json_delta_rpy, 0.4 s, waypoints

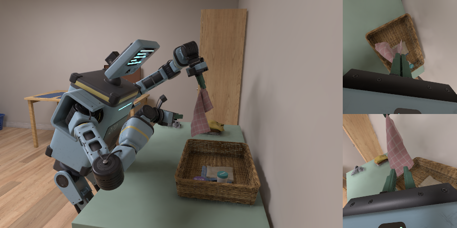R 444 -26 309, 57 80 -19, 82 -58 1, 20. L 545 142 434, 38 0 -93, 75 -59 31, 2. Base. Camera 642 -1174 622, -19 95 -25, 98 20 1

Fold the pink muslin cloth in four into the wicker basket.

{"left": {"position": {"x": 0.0, "y": 0.0, "z": 0.1}, "grip": 0.01}, "base": {"forward": -20.0, "left": 13.1, "turn_left": 0.1}}
